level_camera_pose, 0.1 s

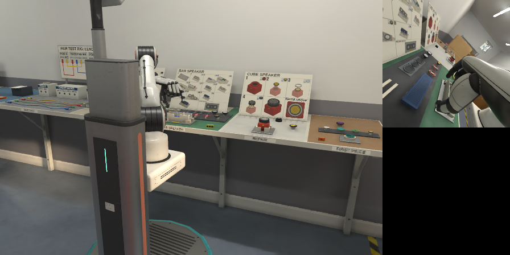R -102 397 1873, 28 94 -22, 89 -34 -31, 57, tips 21 14 176, 22 123 178, 9 62 105, -14 57 94, -30 56 84. Base. Camera 493, 0 29 96, 100 0 0
R474599718528594478589466469057t500500500i500500500m500500500r500500500l500500500 B500500500

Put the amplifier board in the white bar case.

R478600724536589473586457473044t500509494i500488497r500499500
